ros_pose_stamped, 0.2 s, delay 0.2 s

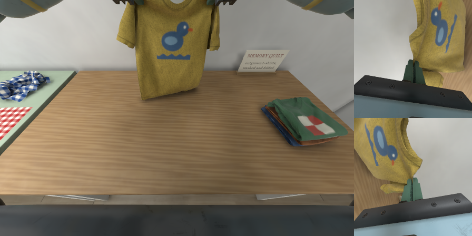R 702 -100 1171, 81 13 -58, 56 11 82, 3. L 697 110 1174, 80 -15 -58, -57 11 -82, 4. Base. Head 0 52. Camera 213 0 1226, 62 0 -79, 0 -100 0
right_pose: {position: {x: 0.7024, y: -0.0997, z: 1.1715}, orientation: {x: 0.569, y: 0.681, z: 0.347, w: 0.303}}
right_gripper: {position: 0.0027}
left_pose: {position: {x: 0.6969, y: 0.1104, z: 1.1736}, orientation: {x: -0.568, y: 0.682, z: -0.353, w: 0.296}}
left_gripper: {position: 0.0036}
base: {forward: 0.0000, left: 0.0000, turn_left: 0.000}
head: {pan: 0.001, tilt: 0.906}

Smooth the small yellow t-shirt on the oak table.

right_pose: {position: {x: 0.7379, y: -0.0996, z: 1.1958}, orientation: {x: 0.548, y: 0.662, z: 0.382, w: 0.340}}
right_gripper: {position: 0.0050}
left_pose: {position: {x: 0.7324, y: 0.1099, z: 1.1982}, orientation: {x: -0.547, y: 0.663, z: -0.387, w: 0.334}}
left_gripper: {position: 0.0000}
head: {pan: 0.004, tilt: 0.906}
